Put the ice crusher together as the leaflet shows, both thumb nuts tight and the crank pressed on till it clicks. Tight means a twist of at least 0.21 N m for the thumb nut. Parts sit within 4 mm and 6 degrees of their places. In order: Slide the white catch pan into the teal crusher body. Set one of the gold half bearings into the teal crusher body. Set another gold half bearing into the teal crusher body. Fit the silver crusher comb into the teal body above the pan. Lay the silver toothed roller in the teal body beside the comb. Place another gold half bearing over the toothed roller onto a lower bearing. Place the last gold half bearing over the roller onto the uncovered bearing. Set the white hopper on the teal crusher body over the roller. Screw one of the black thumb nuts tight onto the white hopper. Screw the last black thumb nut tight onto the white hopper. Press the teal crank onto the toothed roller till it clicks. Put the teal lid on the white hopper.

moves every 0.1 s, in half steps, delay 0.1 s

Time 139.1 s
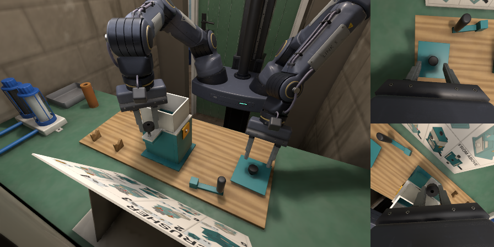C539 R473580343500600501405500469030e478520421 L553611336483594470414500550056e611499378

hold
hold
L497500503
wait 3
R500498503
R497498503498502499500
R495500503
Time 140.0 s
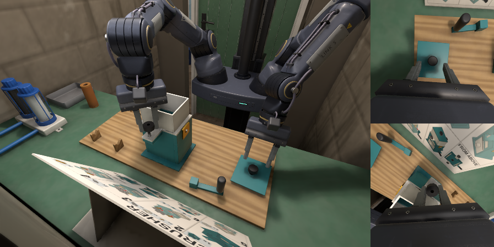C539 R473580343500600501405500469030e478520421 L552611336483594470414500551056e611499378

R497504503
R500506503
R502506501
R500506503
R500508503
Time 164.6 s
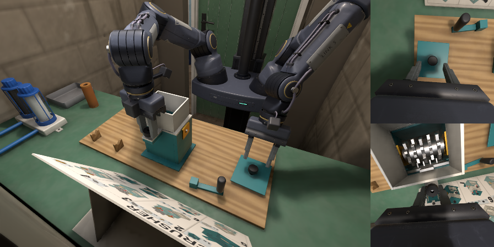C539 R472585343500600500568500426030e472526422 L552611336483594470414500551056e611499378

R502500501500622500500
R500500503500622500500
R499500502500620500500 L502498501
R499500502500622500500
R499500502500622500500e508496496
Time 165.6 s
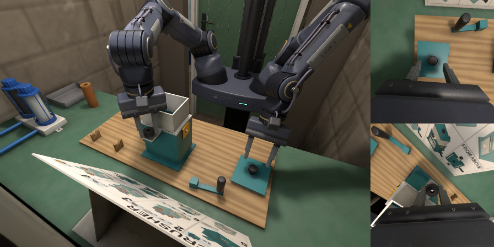C539 R472585343500600500403500475030e476521422 L552611336483594470414500551056e611499378

R499500502500624500500e508496496
R500500503500622500500
R500500503500622500500
R500500503500622500500
R500500503500622500500
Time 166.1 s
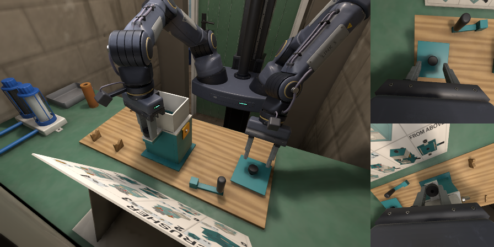C539 R472586343500600500434500575030e479518421 L552611336483594470414500551056e611499378

R500500503500622500500
R500500503500620500500e512498495
R500500503500622500500
R500500503500624500500
R500500503500622500500
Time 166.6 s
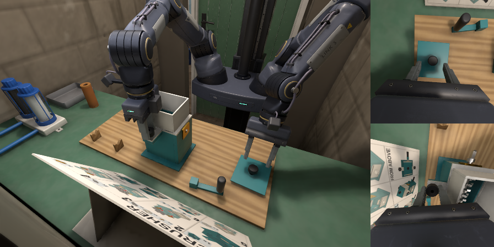C539 R472586343500600500536500593030e483516421 L552611336483594470414500551056e611499378

R500500503500620500500
R500500503500622500500
R500498503500598500500e509500492
R500498503500550500500
hold
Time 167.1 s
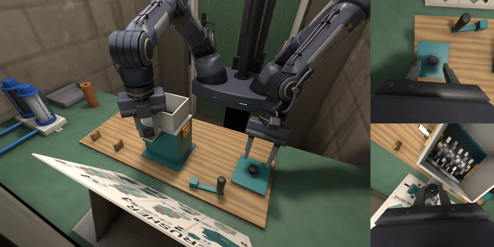C539 R472586343500600500599500513030e488514420 L552611336483594470414500551056e611499378

hold
hold
R500498503500500500510
R500498503500500500507
hold
hold
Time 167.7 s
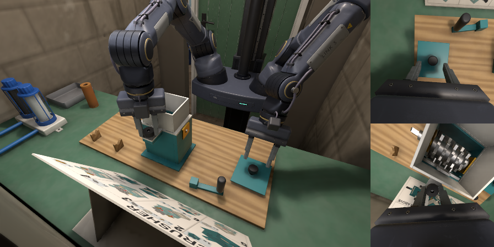C539 R472586343500600500599500511037e488514420 L552611336483594470414500551056e611499378

hold
R502500501
R502500501500474500500
R502498501500430500500
R500498503500394500500
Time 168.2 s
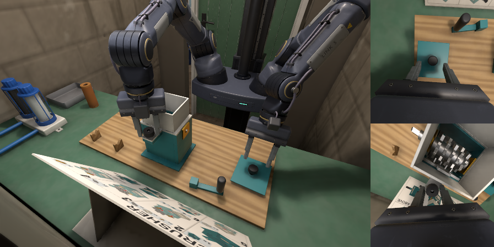C539 R472586343500600500599500517037e488514419 L552611336483594470414500551056e611499378

R500500503500384500500
R500500503500382500500
R502498501500382500500
R500498503500380500500e479514500
R500498503500382500500
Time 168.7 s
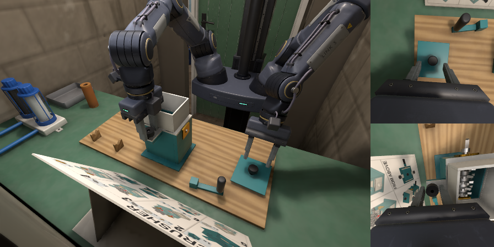C539 R472586343500600500529500596037e483516420 L552611336483594470414500551056e611499378

R500498503500380500500
R502500501500382500500
R500500503500382500500
R500498503500382500500
R500498503500384500500
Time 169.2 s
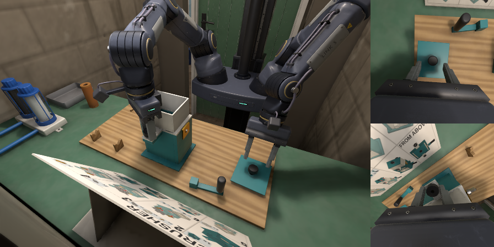C539 R472586343500600500438500578037e480518421 L552611336483594470414500551056e611499378

R502498501500382500500e483520499
R500500503500380500500
R500500503500382500500
R500498503500382500500
R502498501500378500500
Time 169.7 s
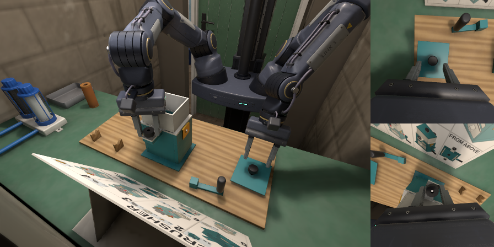C539 R472586343500600500401500485037e476521422 L552611336483594470414500551056e611499378

R502498501500382500500
R500500503500382500500
R500498503498382499500
R500498503498382499500e486516501
R500498503499380502500
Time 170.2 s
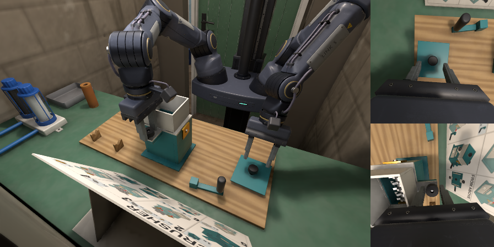C539 R472586343501600500476500403037e473524422 L552611336483594470414500551056e611499378

R500500503499382502500
R502498501500382500500
R502498501500382500500
R502500501500406500500e494516498
R500500503500452500500
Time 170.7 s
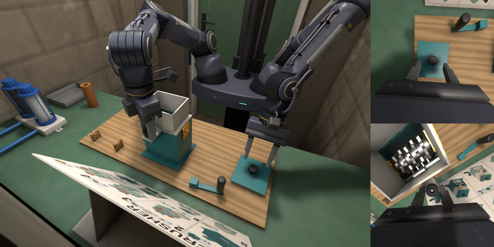C539 R472586343500600500566500425037e472526422 L552611336483594470414500551056e611499378

hold
hold
hold
R503498503500502500463
hold
hold
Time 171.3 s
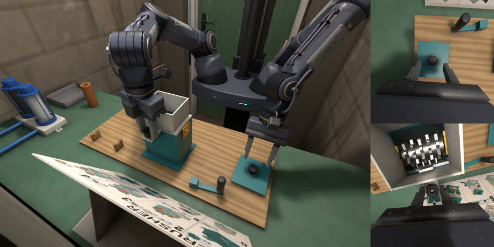C539 R472586343500600500580500440037e471528422 L552611336483594470414500551056e611499378

hold
hold
hold
hold
hold
R502498501498524499500
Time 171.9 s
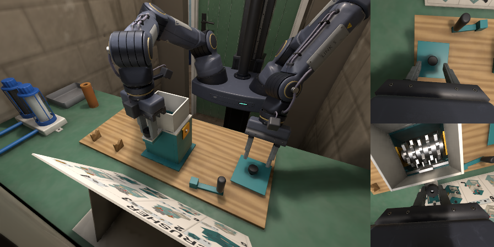C539 R472586343500600501580500439030e471528422 L552611336483594470414500551056e611499378

R502498501498568499500
R502498501499602502500
R500498503499612502500
R500498503500614500500e504496498
R500498503500618500500
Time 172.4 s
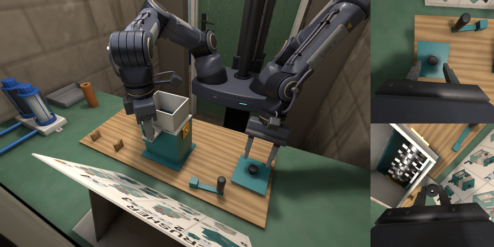C539 R472586343500600500510500401030e473525422 L552611336483594470414500551056e611499378

R500498503500618500500
R500498503500616500500
R500498503500616500500
R500498503500614500500
R502498504500618500500e510494498
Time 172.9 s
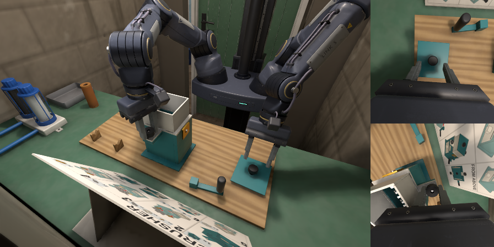C539 R472586343500600500419500441030e475522422 L552611336483594470414500551056e611499378

R502498504500616500500
R502498504500616500500
R502498504500618500500
R503498503500616500500
R503498503500616500500e511498493
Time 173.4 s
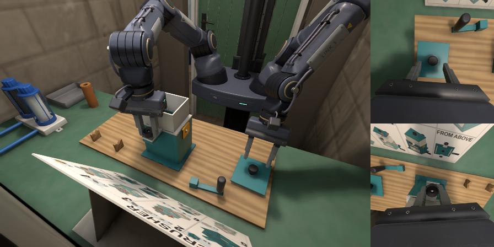C539 R472586343500600500408500540030e478519422 L552611336483594470414500551056e611499378

R503498503500616500500
R503498503501616498500
R503498503501614498500
R503498503500614500500
R503498503500616500500
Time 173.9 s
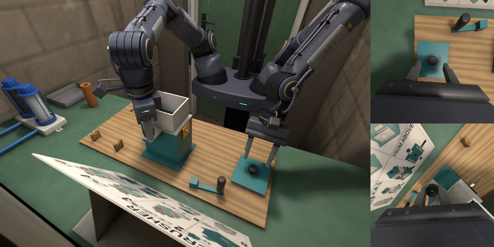C539 R472586343500600500477500597030e481518421 L552611336483594470414500551056e611499378

R503498503500618500500
R503498503500600500500e508498494
R503498503500570500500
R503498500500548500500
R503498500500542500500
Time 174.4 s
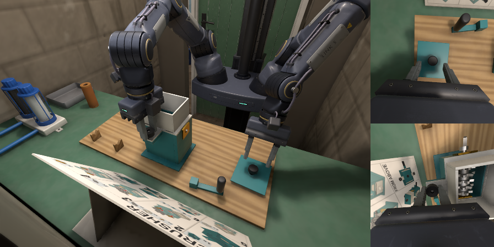C539 R472586343500600500557500582030e484516420 L552611336483594470414500551056e611499378

R503498500500540500500
R503498500498540499500
R503498500498540499500
R503498500500540500500
R503498500500532500500
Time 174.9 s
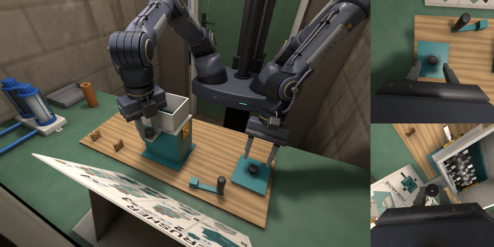C539 R472586343500600500584500554030e486515420 L552611336483594470414500551056e611499378

R503498500498516499500
hold
hold
R503498500498502499510
hold
hold
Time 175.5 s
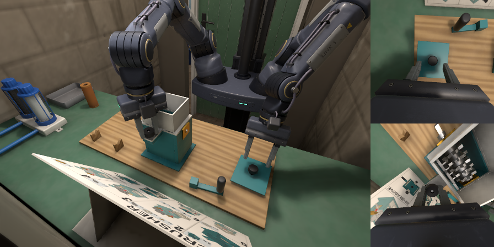C539 R472586343500600500588500548031e486515420 L552611336483594470414500551056e611499378

R500498503500500500500
hold
hold
hold
R502472501500500500510
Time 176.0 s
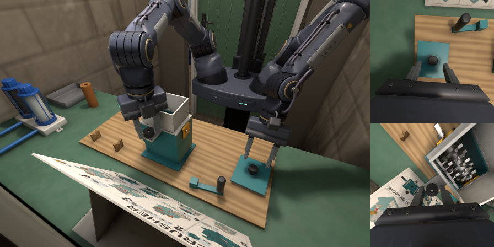C539 R472586343500600500588500548040e486515420 L552611336483594470414500551056e611499378

R502444501500498500500
R506422499498484499500
R511422499500466500500
R514438496500450500500
R515460494500440500500
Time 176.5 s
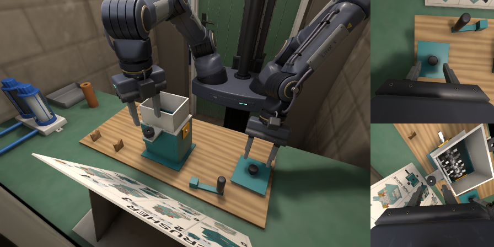C539 R474571342500600500579500561050e488513420 L552611336483594470414500551056e611499378

R516476493500434500500
R519484493500434500500
R519492493500436500500
R519496493500434500500
R519502493500432500500
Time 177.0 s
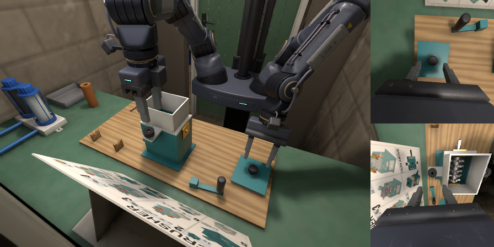C539 R478566340500600500533500594050e491514418 L552611336483594470414500551056e611499378

R519506493499434502500
R519508493499434502500
R521510494500434500500
R521512494500434500500e499516489
R519514493500434500500
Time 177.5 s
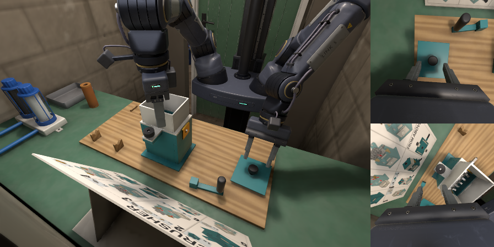C539 R484568337500600500468500595050e492517415 L552611336483594470414500551056e611499378

R519518493500434500500
R519518493500434500500
R519520493500436500500
R521522491500434500500
R521524491500434500500
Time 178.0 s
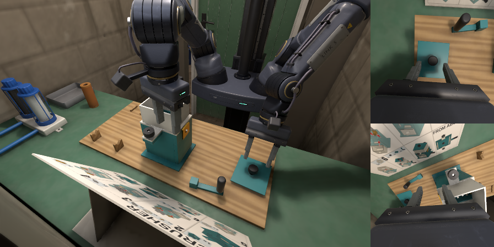C539 R489574334500600500421500561050e493520413 L552611336483594470414500551056e611499378

R521524491498434499500
R521528494498434499500
R521530494500434500500
R519530493499434502500
R519530493499434502500
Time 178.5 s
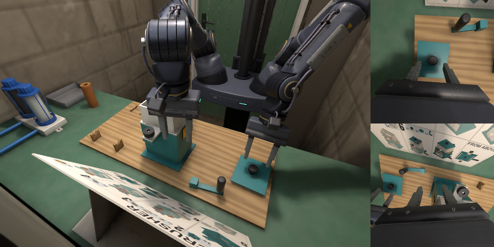C539 R493580332500600500401500512050e493523411 L552611336483594470414500551056e611499378

R519532493500434500500
R519534493500436500500
R519536493500434500500
R519540493500432500500e499528489
R519542493500434500500e497532487
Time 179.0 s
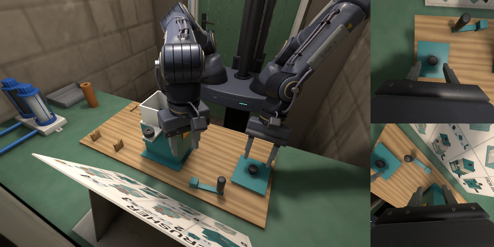C539 R498590329500600500411500454050e494527408 L552611336483594470414500551056e611499378

R518544494500436500500
R515546494500436500500
R515544494498440499500
R512546495498446499500
R511544496497454500500
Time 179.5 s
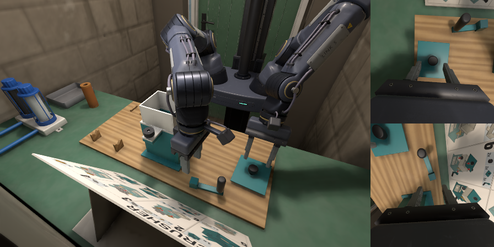C539 R503603327501600500453500412050e494535405 L552611336483594470414500551056e611499378

R508546499499470502500
R506542499500484500500
R502528501
hold
hold
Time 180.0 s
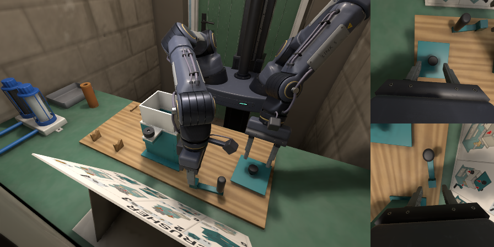C539 R504612326500600500467500406050e494540403 L552611336483594470414500551056e611499378

hold
R500510503
R500524503
R500536503499498502500
R499540502
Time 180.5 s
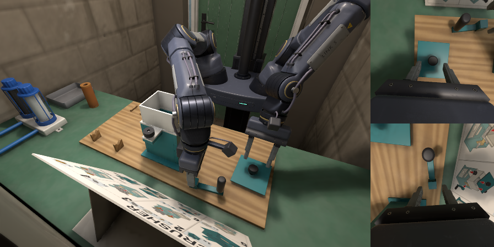C539 R504615326500600500467500406050e494541403 L552611336483594470414500551056e611499378

R499538502
R500532503
R500522503
R500516503
hold
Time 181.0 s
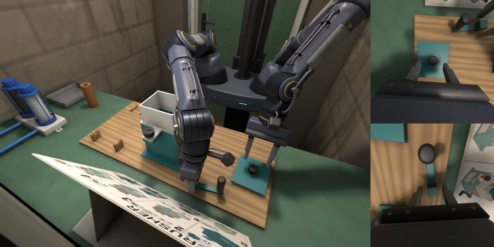C539 R504623326500600500468500405050e494545402 L552611336483594470414500551056e611499378

R500502503
hold
hold
R500498503500500500460
R500498503500500500460
R500498503500500500460
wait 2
R500498503500500500460
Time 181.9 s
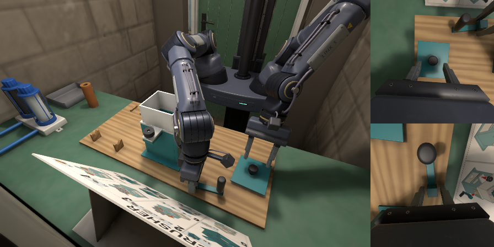C539 R504624326500600500468500405033e494545402 L552611336483594470414500551056e611499378

hold
hold
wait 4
R500470503 L500498503500500500506
R500438503
R496404505498502499500
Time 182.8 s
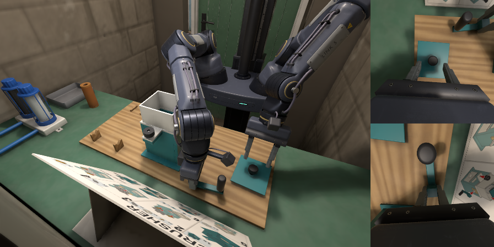C539 R504621326500600500468500405024e494544402 L552611336483594470414500551057e611499378

R494386508500506497500
R487374513496518492500e484446526
R485372518494530485500e470446535
R475378526494544479500 L499498502
R472388531493552474500 L496496502502498501500
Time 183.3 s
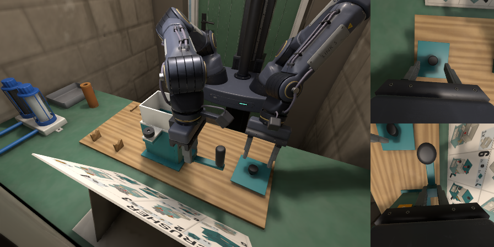C539 R501588330508600495449500414024e489527411 L552611336483594470414500551062e611499378

R466404534496558471500 L479490509502492504500
R464416537499560467500 L462482515506484508500
R464436537503558466500 L445474519511470515500
R464446537504556464500 L441470518516456521500
R462456539505556463500 L438468521519448524500
